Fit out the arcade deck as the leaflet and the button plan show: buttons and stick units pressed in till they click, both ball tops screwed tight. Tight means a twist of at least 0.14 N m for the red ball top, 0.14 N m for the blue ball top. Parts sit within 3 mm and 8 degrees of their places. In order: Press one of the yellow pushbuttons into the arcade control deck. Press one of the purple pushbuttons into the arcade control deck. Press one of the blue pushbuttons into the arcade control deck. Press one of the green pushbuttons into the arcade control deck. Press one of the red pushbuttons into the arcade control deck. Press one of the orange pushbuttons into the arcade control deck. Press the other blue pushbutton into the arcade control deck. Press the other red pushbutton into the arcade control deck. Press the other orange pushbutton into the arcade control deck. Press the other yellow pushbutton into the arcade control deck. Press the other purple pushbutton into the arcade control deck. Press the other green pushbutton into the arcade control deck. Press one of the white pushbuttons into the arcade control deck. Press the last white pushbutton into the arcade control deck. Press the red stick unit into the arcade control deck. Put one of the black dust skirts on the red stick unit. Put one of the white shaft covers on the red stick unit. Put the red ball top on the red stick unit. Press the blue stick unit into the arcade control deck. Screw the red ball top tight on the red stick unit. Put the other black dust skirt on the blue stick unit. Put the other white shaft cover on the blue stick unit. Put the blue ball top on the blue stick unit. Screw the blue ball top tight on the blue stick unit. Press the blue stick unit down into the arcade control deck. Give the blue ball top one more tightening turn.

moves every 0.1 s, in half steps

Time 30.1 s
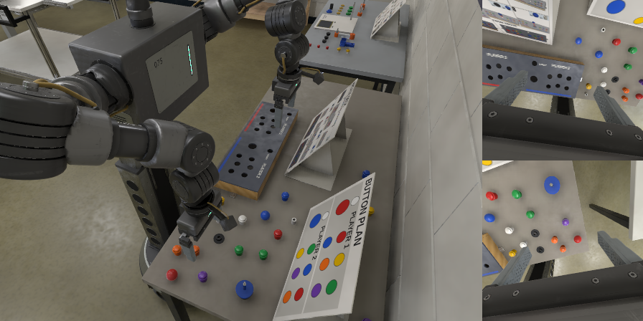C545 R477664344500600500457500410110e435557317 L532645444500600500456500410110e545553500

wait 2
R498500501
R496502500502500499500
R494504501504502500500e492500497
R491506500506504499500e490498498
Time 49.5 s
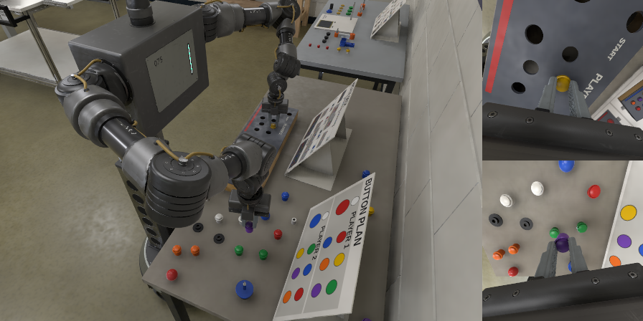C545 R504693373500600501599500483020e473597328 L533713518500600500599500487020e541610569

hold
hold
hold
L500498500500500500508
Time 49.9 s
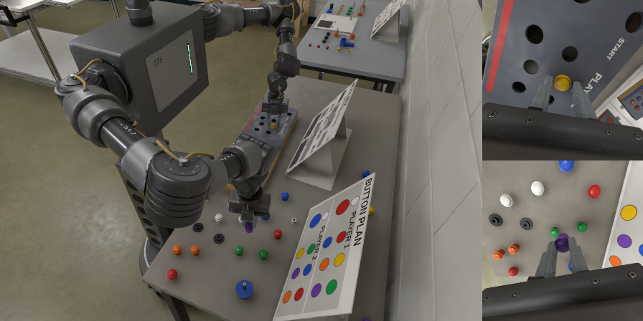C545 R504693373500600501599500483020e473597328 L533712518500600500599500487032e541609569

L499484494
L501466482
L504456450
L506456421
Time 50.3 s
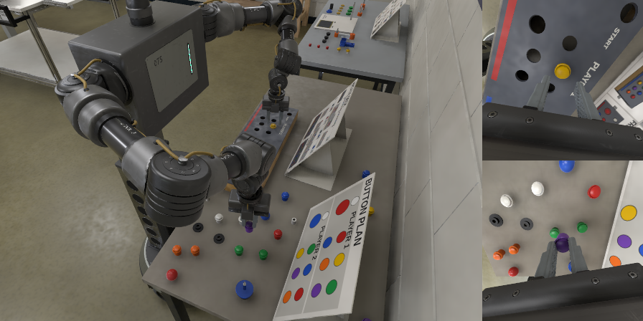C545 R504693373500600501599500483020e473597328 L533706513500600500599500487040e543607566

L507462394e566476387
L507468387
L507472383
L507474383
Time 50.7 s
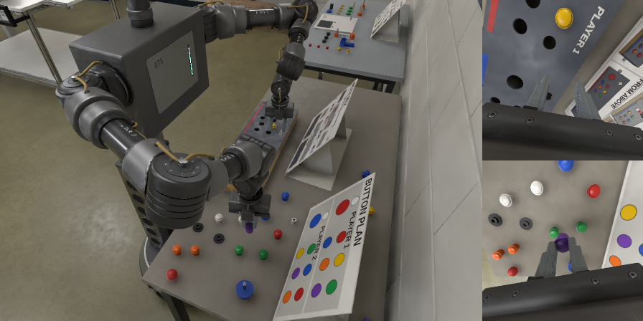C545 R504693373500600501599500483020e473597328 L535700491500600500599500487040e554603544

L507476383
L507478383
L507480383
L508482380e508484385
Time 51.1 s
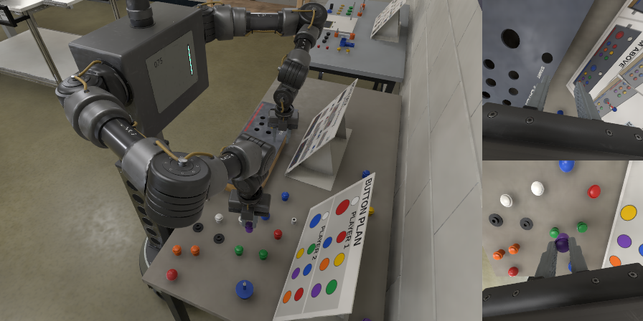C545 R504693373500600501599500483020e473597328 L536696469500600500599500487040e558601521

L508486380e502486387
L508492380e494490389
L506500381
L507510383
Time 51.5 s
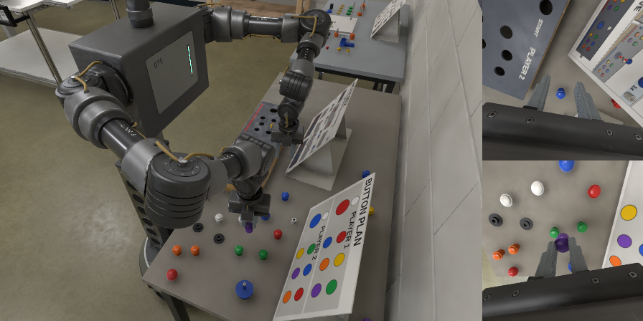C545 R504693373500600501599500483020e473597328 L538695446500600501599500487040e557599499

L506524386
L507542394
L506562414
L504574439
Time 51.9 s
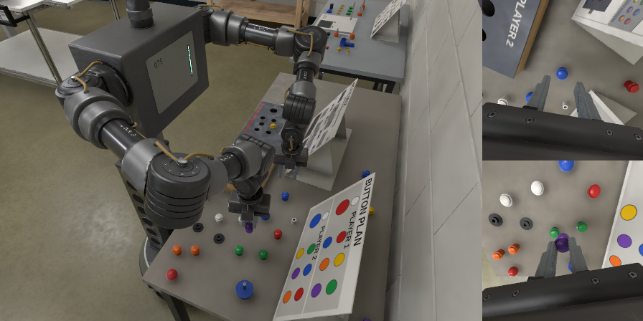C545 R504693373500600501599500483020e473597328 L539704427499600501599501487040e552605481

L503568468
L503552488
L502530499
hold
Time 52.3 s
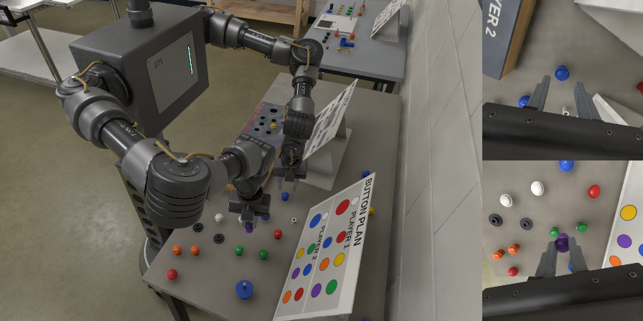C545 R504693373500600501599500483020e473597328 L539713425500600500599500487040e549613476

hold
hold
hold
L500522500
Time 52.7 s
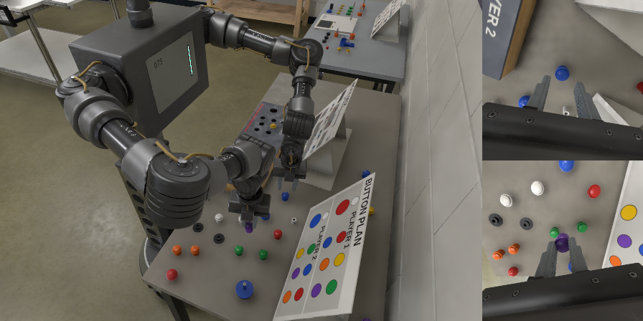C545 R504693373500600501599500483020e473597328 L539713424500600500599500487040e549613476

L498542501
L496548502
L499534503
L501520502
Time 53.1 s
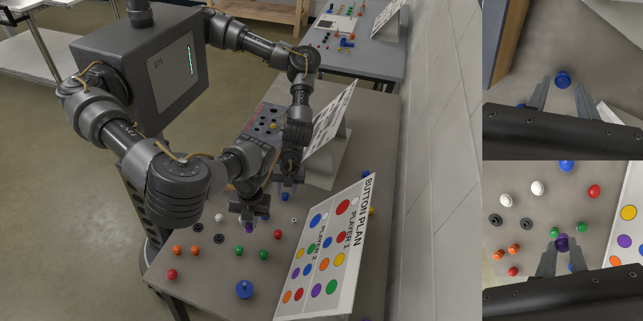C545 R504693373500600501599500483020e473597328 L539721425500600500599500487040e548618475

L500510500
L500504500
hold
L500500500500500500460
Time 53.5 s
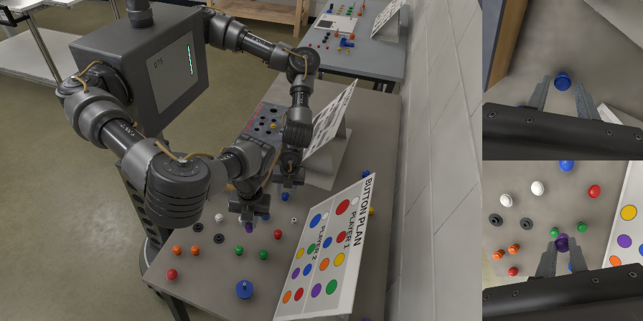C545 R504693373500600501599500483020e473597328 L539722425500600500599500487040e548619475

hold
hold
hold
hold
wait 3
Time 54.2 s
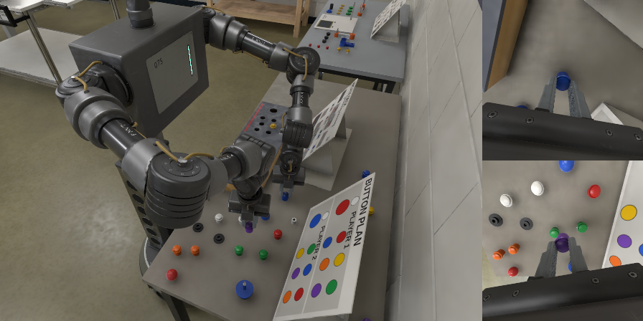C545 R504693373500600501599500483020e473597328 L539722425500600500599500487021e548619475

L500480500
L501458502
L502424505
L501404513
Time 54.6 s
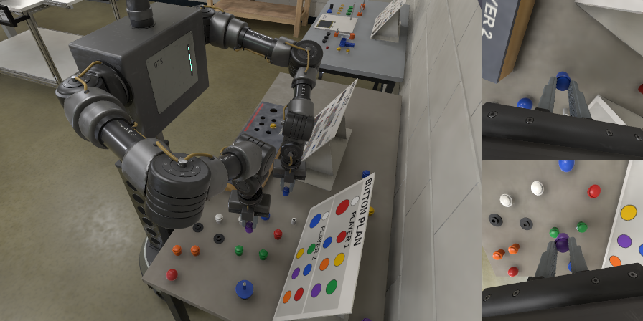C545 R504693373500600501599500483020e473597328 L539712425500600500599500487021e549614476

L505388522
L508390538e523416542
L513400558e523422562
L520418579e524418579
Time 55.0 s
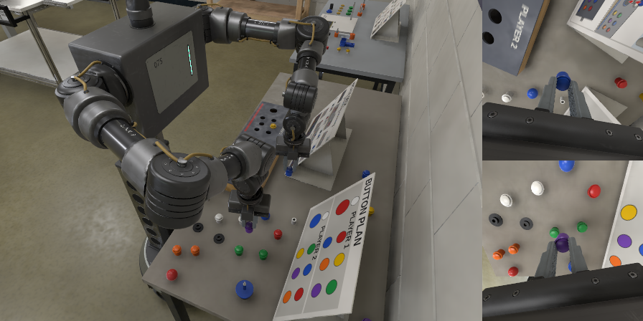C545 R504693373500600501599500483020e473597328 L541692433500600500599500487021e554599484

L526448598e522434593
L529474610e519456601
L526502613e516488609
L526516607
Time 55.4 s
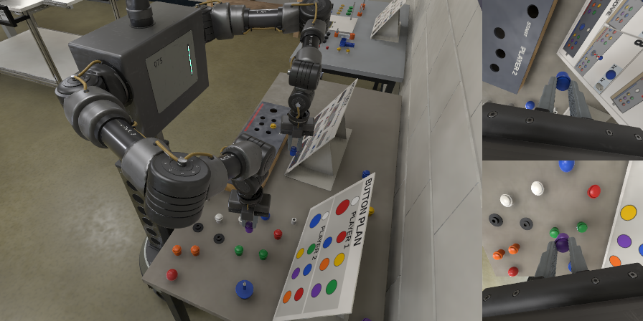C545 R504693373500600501599500483020e473597328 L546688453500600500599500487021e558590503

L521526591e507524589
L519524572e504524573
L512522552500500500500
L509518535
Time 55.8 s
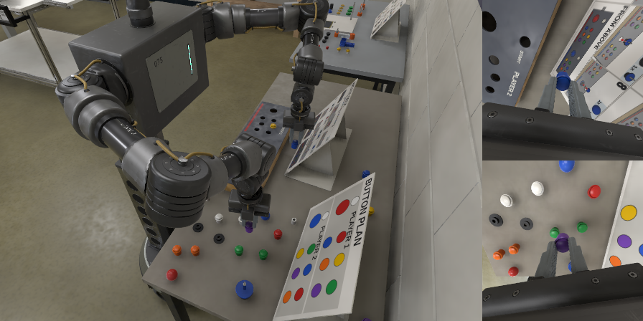C545 R504693373500600501599500483020e473597328 L549693466500600500599500487021e559594518

L504510518
hold
hold
L500498500
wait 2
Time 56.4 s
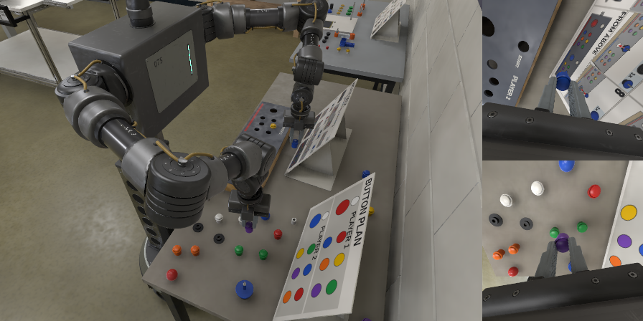C545 R504693373500600501599500483020e473597328 L550693468500600500599500487021e558595520

hold
B494500505
B482500515
B469499526
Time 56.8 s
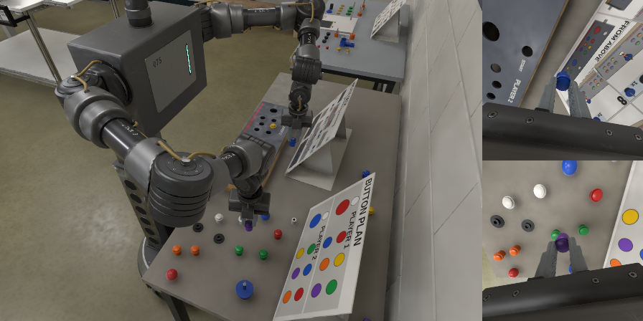C545 R503694376499600501599501486020e472597330 L546694472499600500599501489021e555595524

R492494508 L491496509 B458499535
B448498543
R494494507 B440497549
L496498502 B435497554
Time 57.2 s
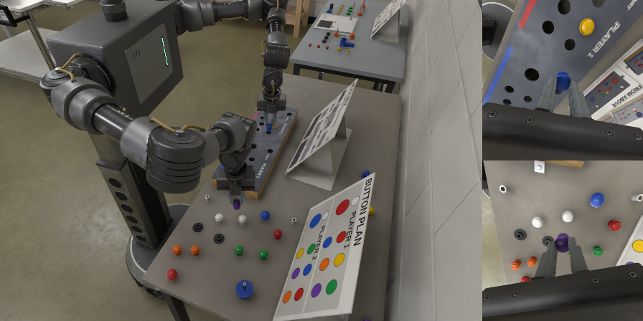C545 R493693398500600501600500499020e469597346 L522693498500600500600500502021e528595548

B433497554
B433497554
B436497553
B442497548
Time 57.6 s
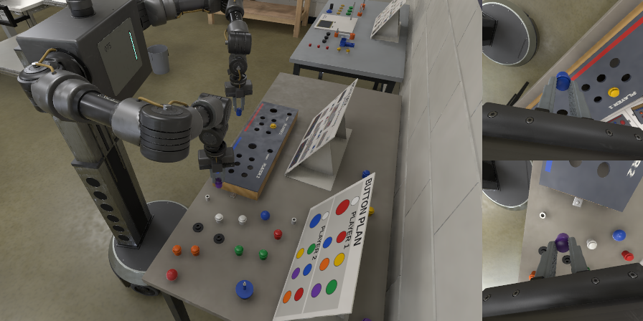C545 R476693419500600501599500514020e461597365 L490693524500600500598500518021e487595574

B451498541
B461498531
B472499521
R505504496 L506502495 B485499511
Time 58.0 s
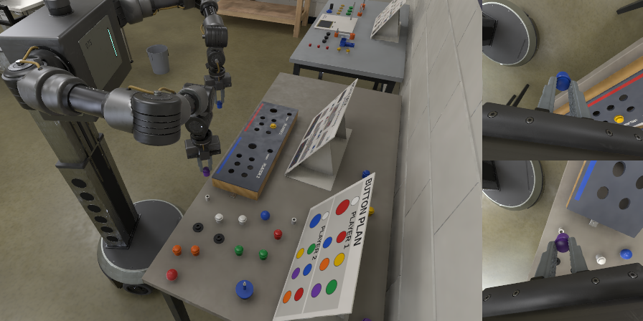C545 R466693430500600500597500523020e455597376 L471693535500600500597500526021e460595587

R504504494 L506502495 B500500508
B517500518
R509504500 B533501535
L509506505 B546502551
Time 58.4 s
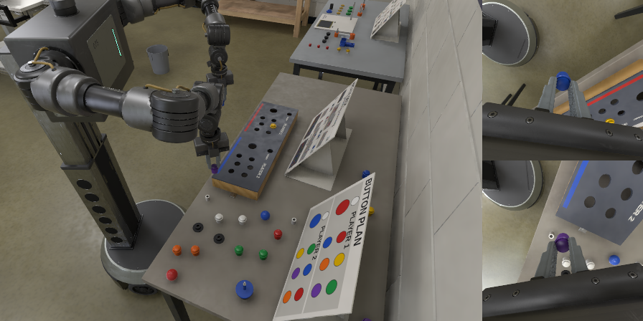C545 R477693436500600501596499529020e465597380 L475693541500600500595499532021e461595591

B554503561
B554503560
L500500504 B550502554
B540501542
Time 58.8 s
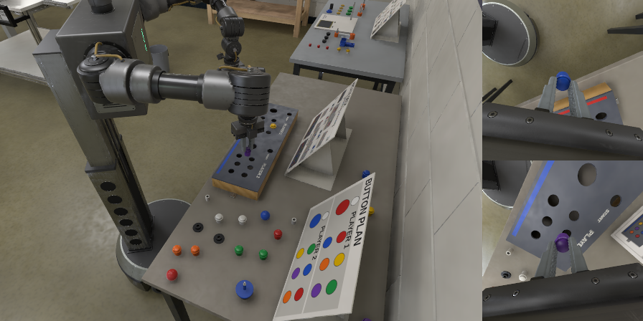C545 R505693459499600500590501544020e502597402 L487694562499600499588501547021e462595608

L493494494 B525501527
hold
R490496493501500497500 L493496494
hold
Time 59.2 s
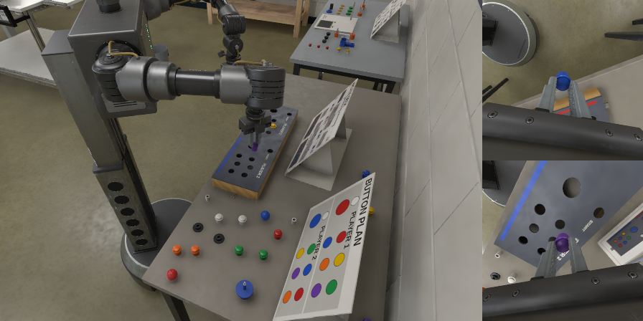C545 R509693463500600501588500547020e512597409 L487693566500600500587500550021e462595613

R497498497
hold
L505502502
hold
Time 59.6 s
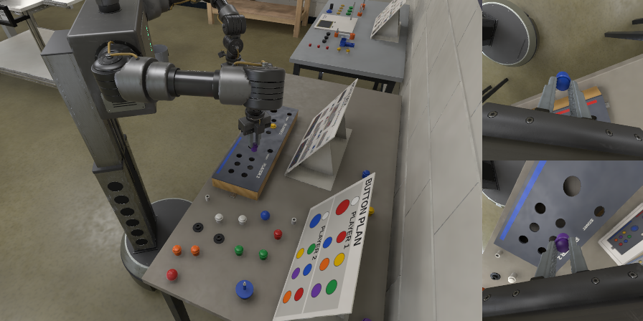C545 R510693463500600501588500547020e512597408 L488694566500600500587500550021e462595613

hold
hold
hold
hold
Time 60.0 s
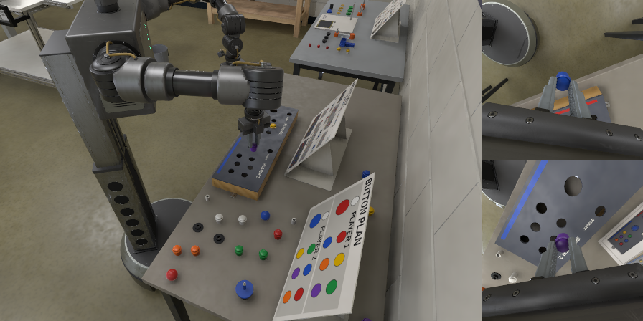C545 R509693463500600501588500547020e512597408 L487693565500600500587500550021e463595613

R504502518
R504504538
R506506567
R509508588
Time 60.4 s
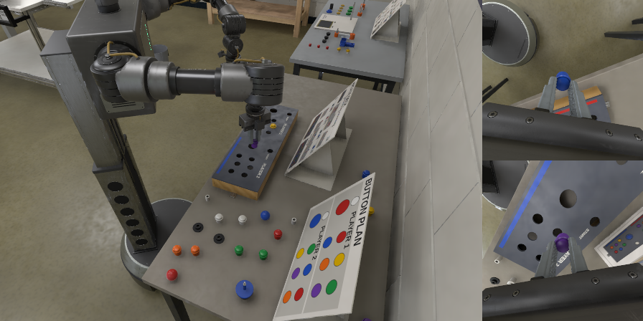C545 R510694471500600501588500547020e512598414 L488693565500600500587500550021e463595613

R511510603
R511514609
R512516611e493512613
R511518609
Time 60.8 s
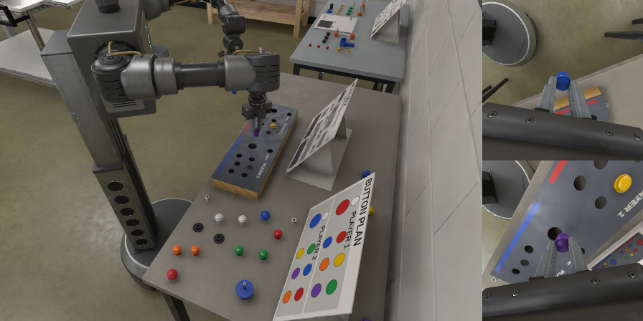C545 R513697492500600500588500547020e512601434 L488693566500600500587500550021e462595613

R511518603
R510520596
R509524579
R508526562
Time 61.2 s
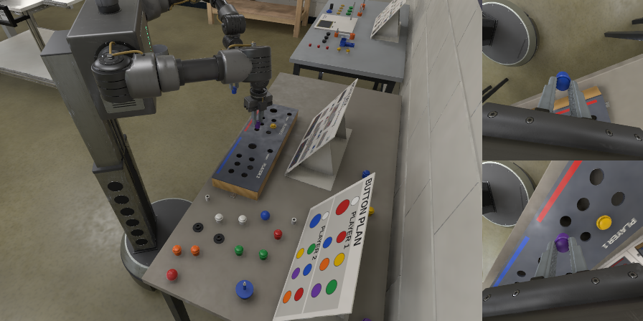C545 R515701509500600500588500547020e508605453 L488693566500600500587500550021e462595613

R505526540
R503524523499500498500
R501516508
hold
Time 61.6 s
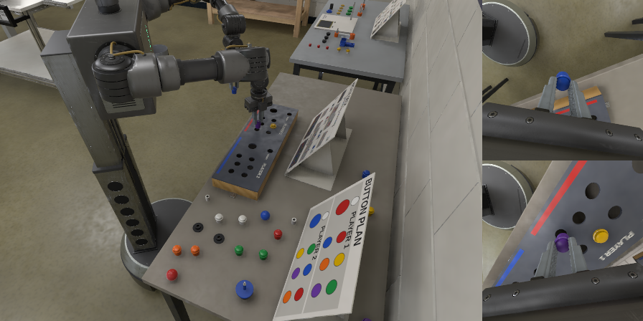C545 R515705513500600500588500547020e505609460 L488693566500600500587500550021e462595613

hold
hold
R497500499
R494502501
hold
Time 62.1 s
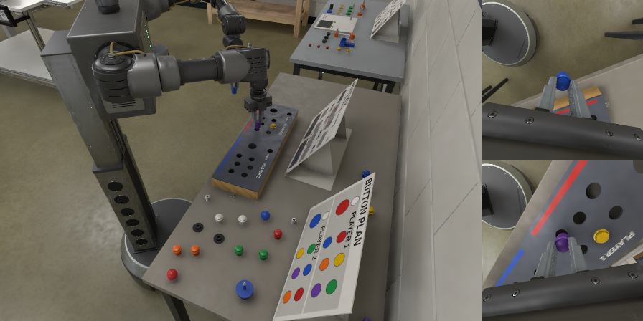C545 R515705513500600500588500547020e505609460 L488693566500600500587500550021e462595613

hold
hold
R500510500
R500520500
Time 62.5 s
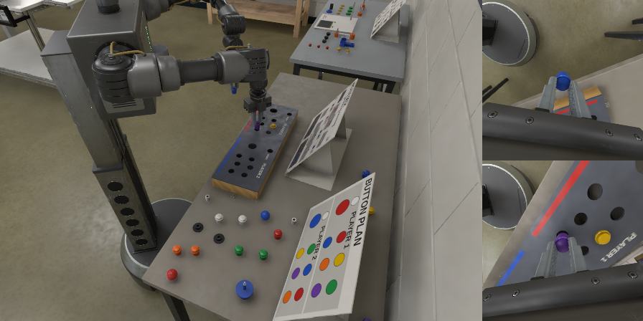C545 R514706513500600500588500547020e505609460 L488693566500600500587500550021e462595613

R500528500
R500526500
R500528500
R500526500
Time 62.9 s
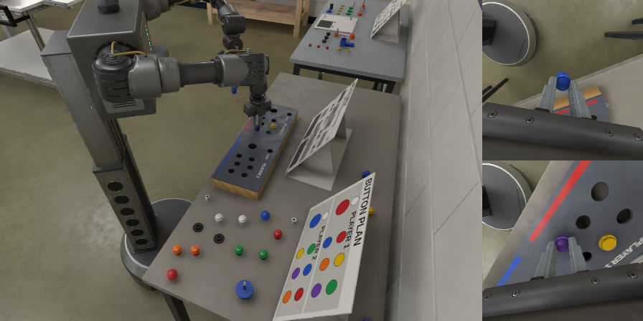C545 R514712514500600500588500547020e504613461 L488693566500600500587500550021e462595613

R500520500
R500512500
hold
hold
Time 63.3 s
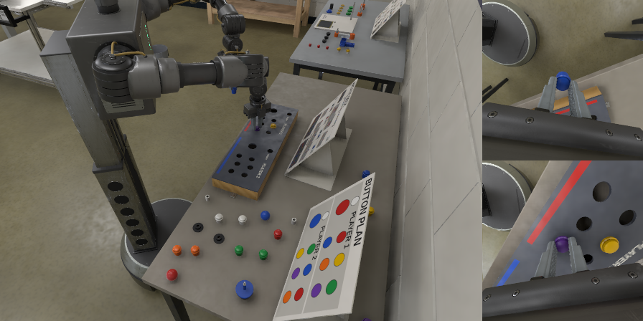C545 R514713514500600500588500547020e503615461 L487693566500600500587500550021e462595613

hold
R499502498
R499496498
R499494498
hold
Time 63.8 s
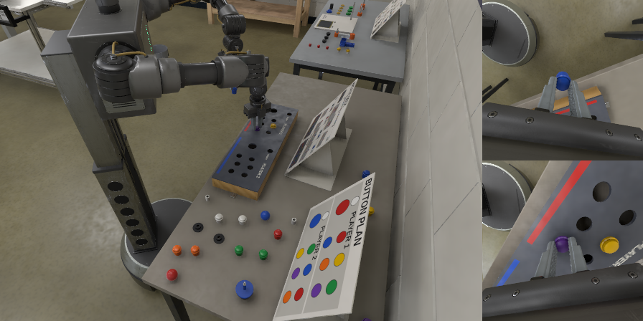C545 R514713514500600500588500547020e504614461 L488693566500600500587500550021e462595613

hold
R500494500500500500515
R500494500500500500512
hold
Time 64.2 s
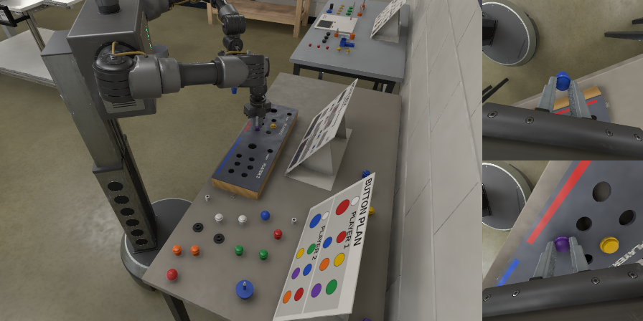C545 R514713514500600500588500547030e504614461 L488693566500600500587500550021e462595613

hold
R499498498500500500508 L503500497
R500482496 L516502486
R500464485 L532504473
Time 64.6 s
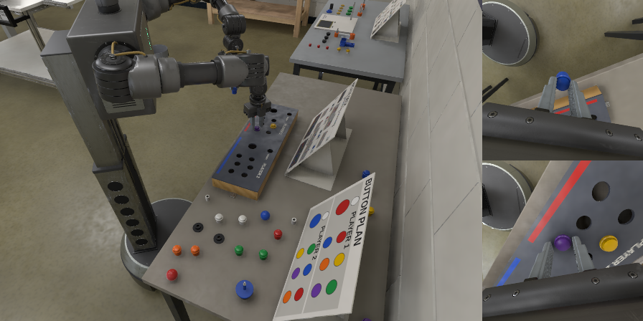C545 R514711513500600500588500547038e504613460 L488693565500600500587500550021e463595612

R499450454e525456447 L557508451
R502450420e533452417 L575510432
R503458394 L589514419
R502472381 L591518415
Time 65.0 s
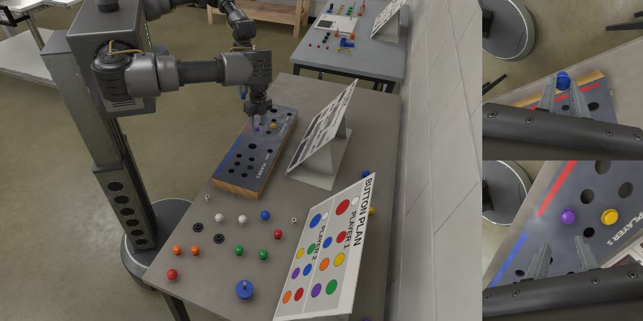C545 R514702501501600500588499547040e509605447 L501695554499600500587501550021e473597599

R502480377 L591520420
R499486376 L583524426
R500488377e509484382 L571528438
R500490377e501482384 L557530451
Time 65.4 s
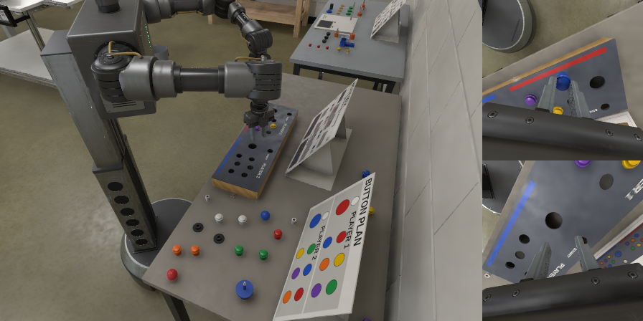C545 R515699478501600500588499547040e513602424 L517700540499600500587501550021e481602580

R500492377e493482385 L538530468
R500494377 L522524481
R500498377 L508518494
R500498377
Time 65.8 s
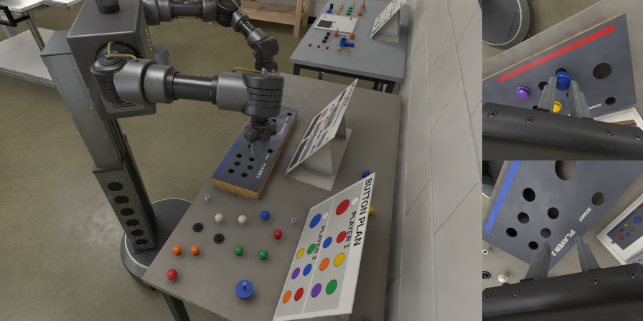C545 R515698455500600500588499547040e510600401 L522705535500600500587500550021e483606572

R499498376
R499500376e457488390
R502502377
R503502378
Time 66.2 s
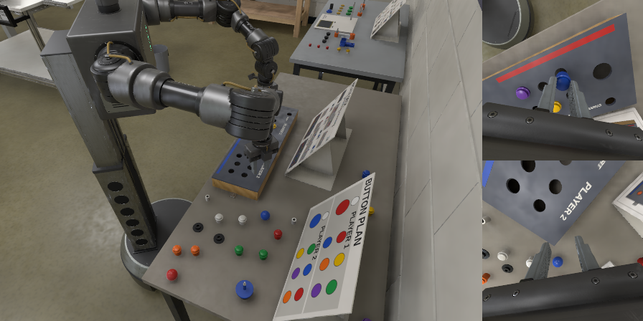C545 R515698431500600500588500547040e502598380 L523705535500600500587500550021e483606572

R500504377
R499504376
R500506377
R501508379e434498426
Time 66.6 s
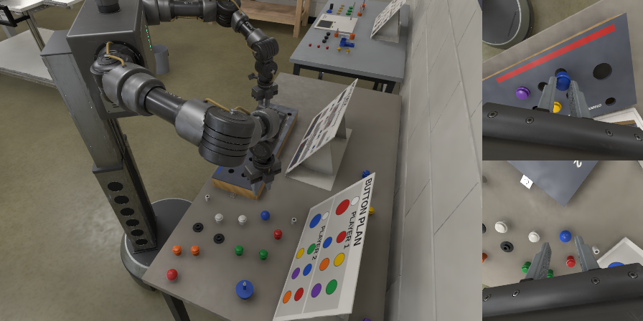C545 R515699408500600500588500547040e490599361 L522705535500600500587500550021e483606572

R501512379e436498430
R503514378
R500522377e436518445 L500500500
R500528382e442524454
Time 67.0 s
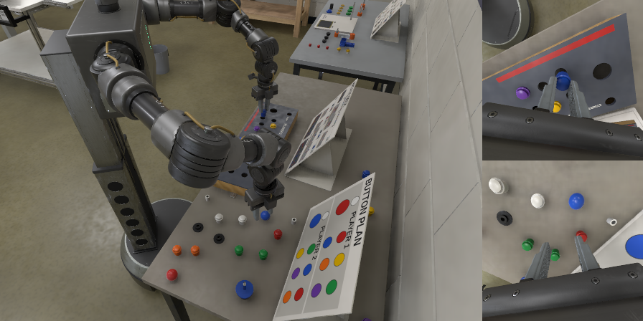C545 R515702384500600500588500547040e478599349 L522705535500600500587500550021e483606572

R500538393
R501546408
R501546438
R502540466
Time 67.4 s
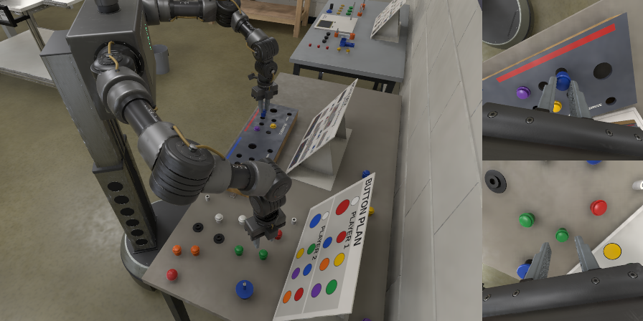C545 R515710366500600500588500547040e471604345 L522705535500600500587500550021e483606572

R501524488
hold
hold
hold
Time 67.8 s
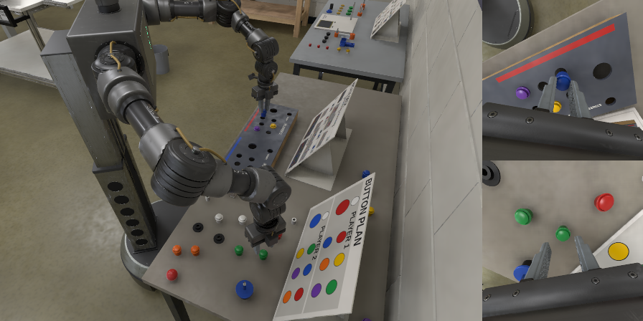C545 R515713365500600500588500547040e471605345 L523705535500600500587500550021e483606572

hold
L497504499
L495508498
L494516501
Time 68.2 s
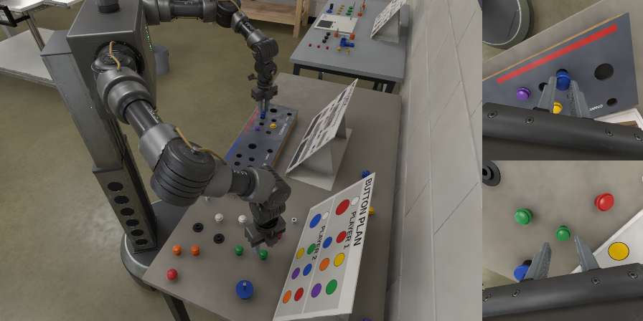C545 R515713365500600500588500547040e471605345 L522706535500600500587500550021e483607572

L496520502
L498524501
L499524498
L500524500
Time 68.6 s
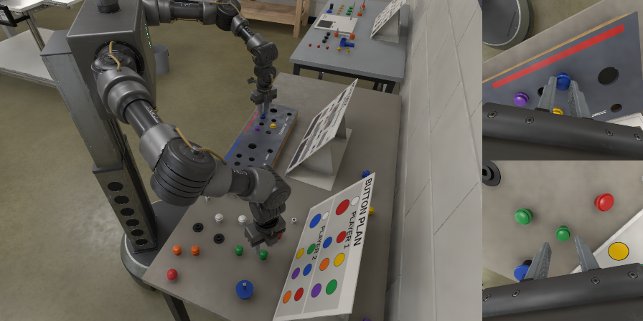C545 R515713365500600500588500547040e471605345 L522711535500600500587500550021e483610571

L500524500
L498518501
L498512501
hold
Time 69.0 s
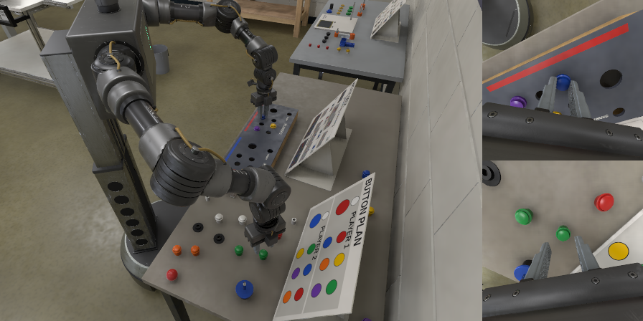C545 R515713365500600500588500547040e471605345 L522713535500600500587500550021e483612570

hold
hold
L500502500
L500496500
hold
